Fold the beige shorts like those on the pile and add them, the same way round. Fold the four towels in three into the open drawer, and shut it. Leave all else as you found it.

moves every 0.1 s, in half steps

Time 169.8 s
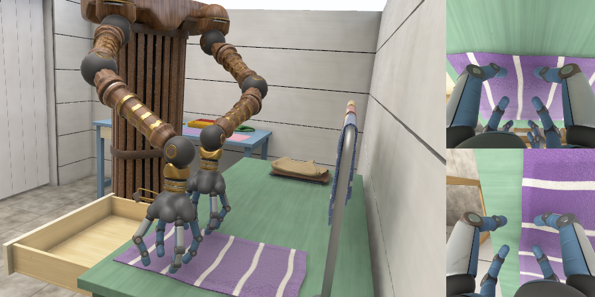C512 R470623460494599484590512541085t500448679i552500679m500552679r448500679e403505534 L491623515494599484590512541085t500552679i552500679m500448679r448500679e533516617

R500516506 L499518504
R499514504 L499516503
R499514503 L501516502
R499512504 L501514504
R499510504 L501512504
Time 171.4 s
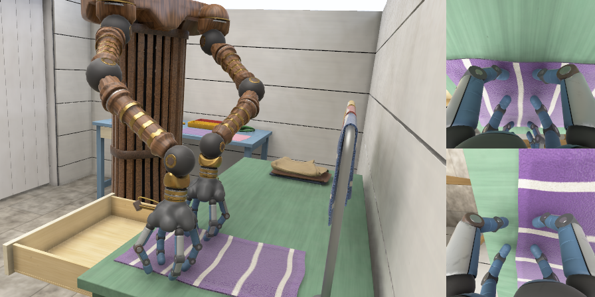C512 R471629461494599484590512541076t500452678i547500678m499547678r453500678e406510536 L491629515494599484590512541073t500547678i545499677m500454678r454500678e530518617

Rt500503499i496500499m501496499r504500499 L501498504i497501500m500503500r503500500
R499498504t500500501i501500501m501501501r499500500 Lt500497500m500502500
Rt500501500i500500501m501500500r501500500 Li497500500m500502500r502500500
R502498506t500502500i497500500m500497500r503500500 L502500506t500497500m500502500r502500500
Rt500501500i501500501m500501501r499500501 Li497500500m500503500r503500500
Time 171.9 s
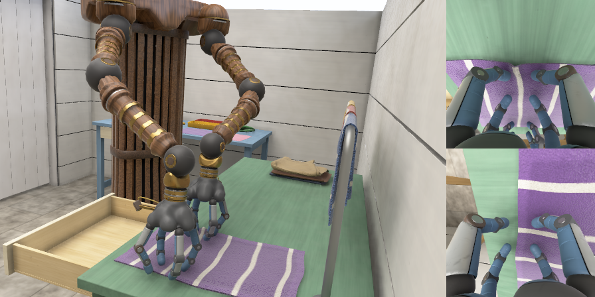C512 R471629461494599484590512541071t500454678i545499678m499545678r456500678e406510536 L491629516494599484590512541065t500543678i542500677m500458677r458500677e531518617

R501498508t500503499i497501499m500496499r503500499 Lt500498500
R500498506t500501501i500501501m501500501r500500501 L499498504t500498500i498500500m500503500r503500500
Rt500501500i499501500m501499500r502500500 L500498506t500498500i498500500
R501498504t500503499i496501499m501496499r505500499
Rt500501500i500501500m501500500r501500500
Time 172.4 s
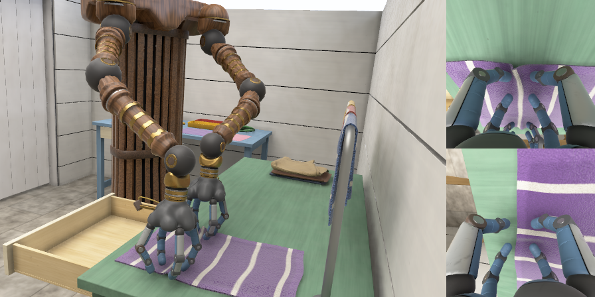C512 R471629462494599484590512541066t500457678i543500678m499543678r459500678e406510536 L491629516494599484590512541060t500540678i539499677m500461677r461500677e532518617

R500498506t500503499i496500499m501496499r504500499
Rt500498501i502500501m500502501r498500501
Rt500502500i497500500m500497500r504500499 L499500504m500499501r499500501
Rt500500501i501500502m500501502r498500501 Li501501501
Rt500501500i499500500m501499500r502500500 L501498504t500499500i499501500m500501500r501500500
R501498504t500503499i496500499m501496499r505500499 L502498506t500498500i498501500m500503499r503500499
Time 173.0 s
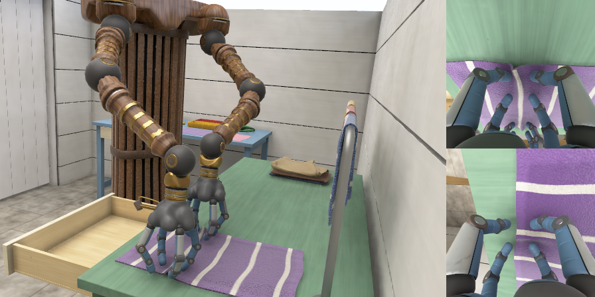C512 R471629462494599484590512541064t500458679i541500678m499542678r459500678e406510536 L491629516494599484590512541060t500540677i539500678m500460678r460500678e532518617

R502498506t500499500i501500500m501501500r499500500
R500498506t500503499i497501499m500497499r503500499 Lt500498500i497500499m500503499r503500499
R500498506t500500501i501501501m500501501r498500501 L500500506
Rt500501500i500501500m500499500r501500500 Lt500498500m500502500r502500500
Rt500502499i497500499m501496499r504500499 L501498504i498500500r502500500
